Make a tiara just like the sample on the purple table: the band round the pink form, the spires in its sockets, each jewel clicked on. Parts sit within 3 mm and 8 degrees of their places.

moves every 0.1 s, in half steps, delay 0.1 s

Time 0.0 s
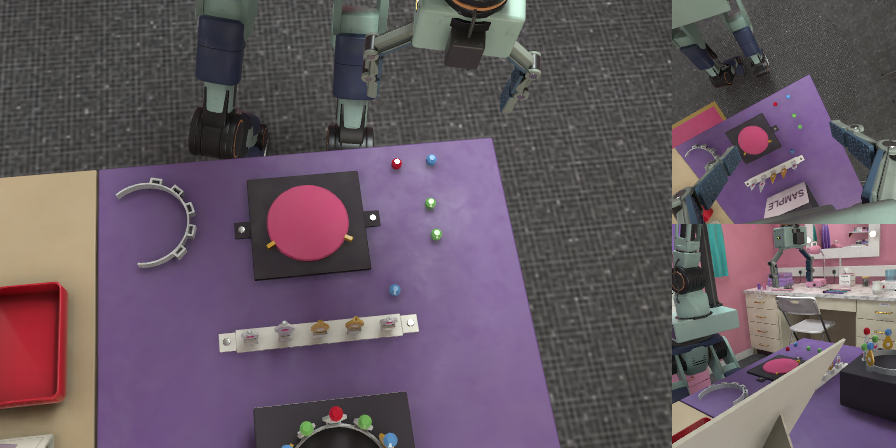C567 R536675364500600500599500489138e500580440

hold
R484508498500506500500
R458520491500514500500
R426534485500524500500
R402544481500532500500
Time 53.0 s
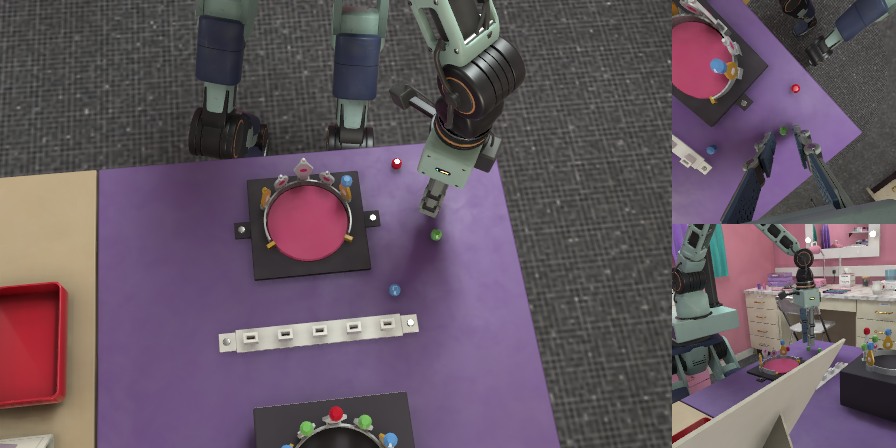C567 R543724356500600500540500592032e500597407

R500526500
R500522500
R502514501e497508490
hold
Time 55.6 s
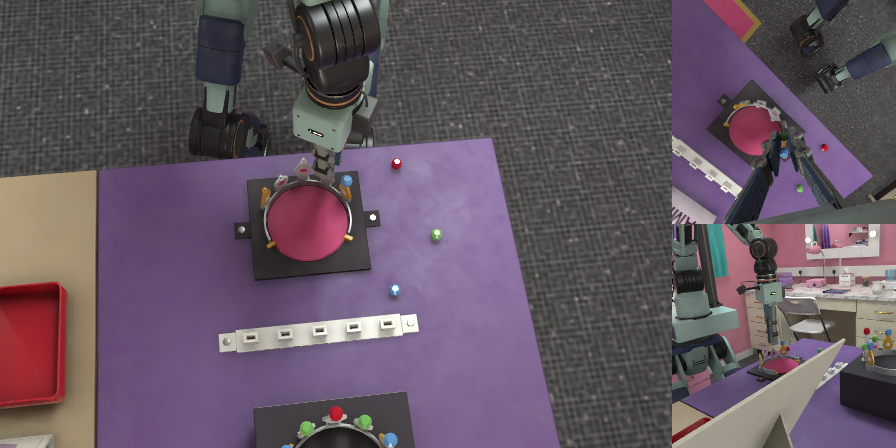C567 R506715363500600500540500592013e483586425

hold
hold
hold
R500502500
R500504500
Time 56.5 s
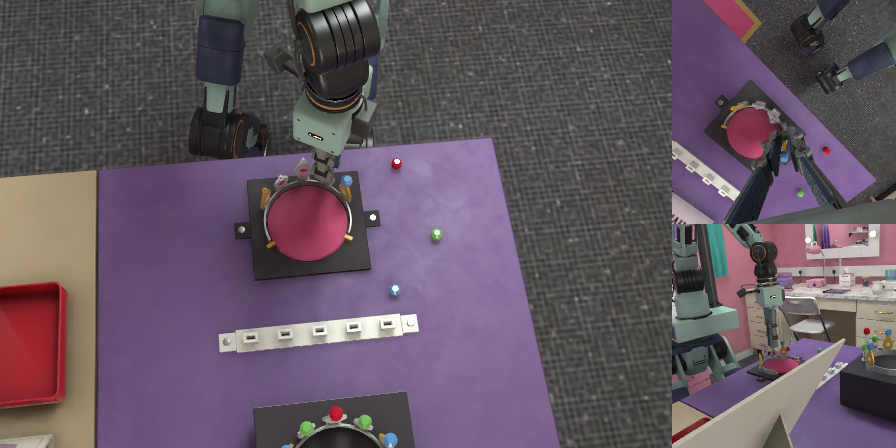C567 R506717363500600500540500592013e483586423

R500512500
R500512500
R500512500
R500516500
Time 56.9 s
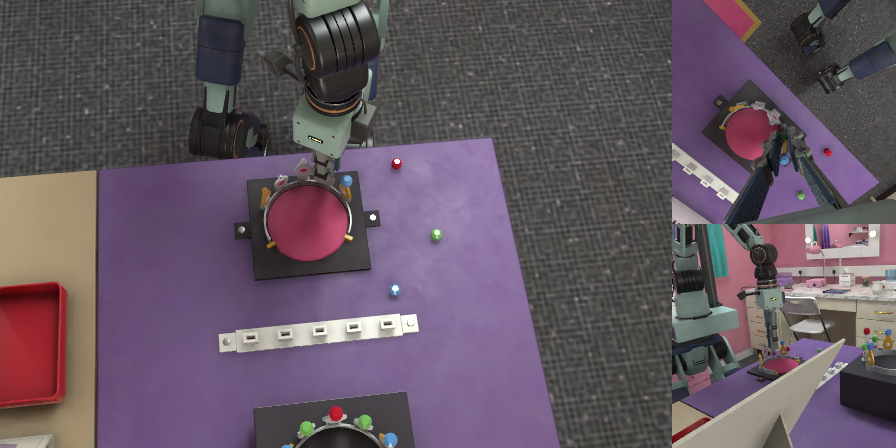C567 R506718363500600500540500592013e483587422

hold
R499514502
hold
hold
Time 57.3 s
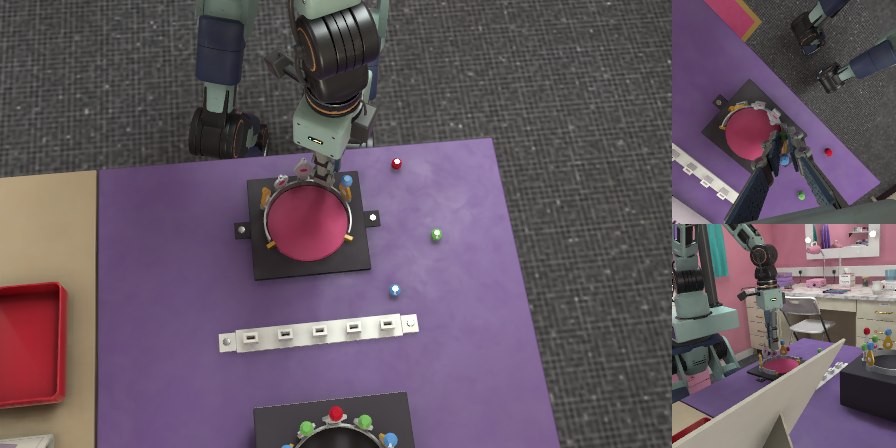C567 R506719363500600499540501592013e483587421

R499508502
R499504502502500501519
R499502502
hold
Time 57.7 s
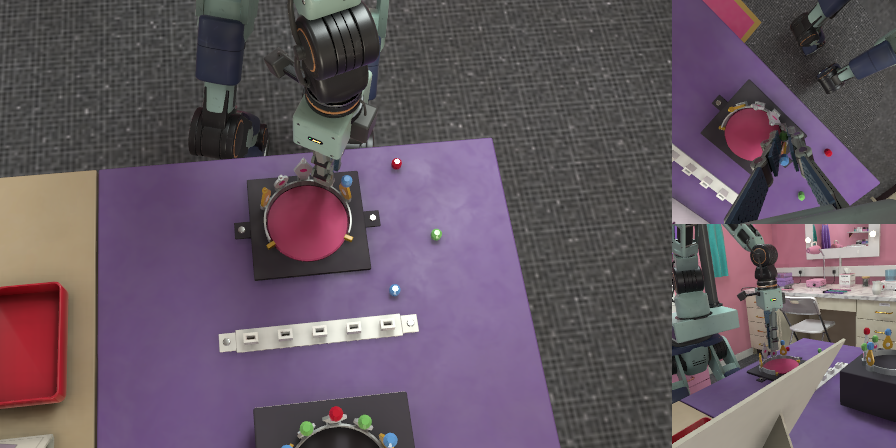C567 R506719363500600500540500592018e483587421

hold
hold
hold
R502474501
R507446503500496500500
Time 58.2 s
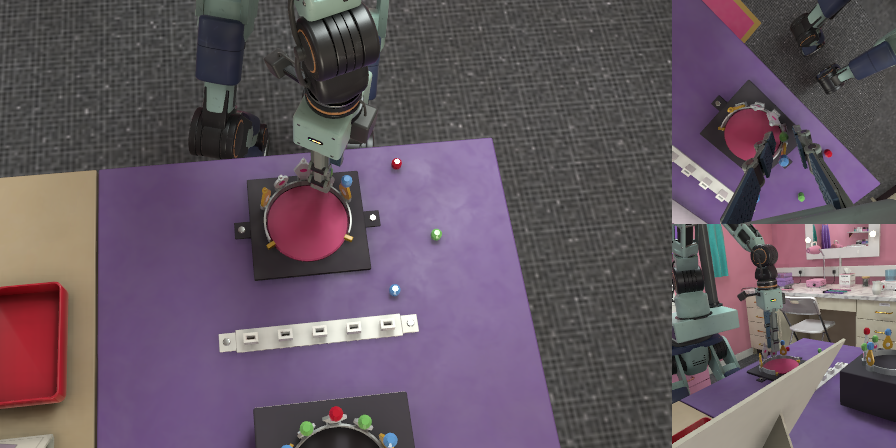C567 R506719363500600500540500592033e483587421

R531432513500480500500
R561440521500464500500
R581484529500452500500
R588538532500448500500
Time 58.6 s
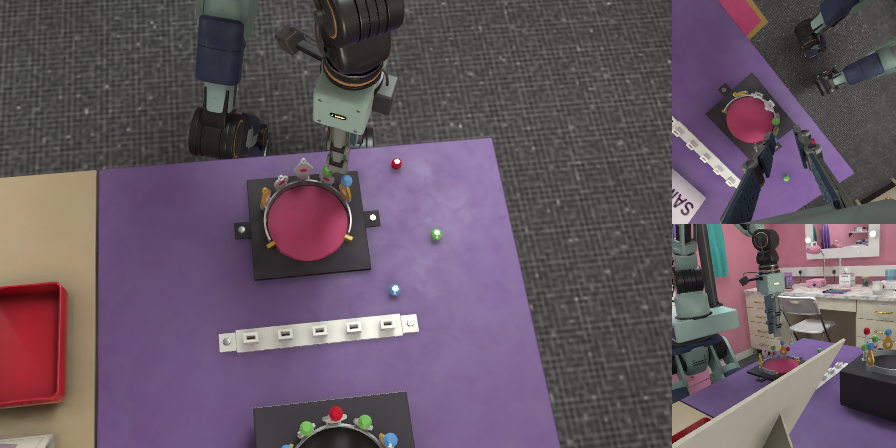C567 R515705366500600499522501598033e487583430

R577568527503454499500
R559572520501466498500
R534560512501480498500
R517544507500490500500
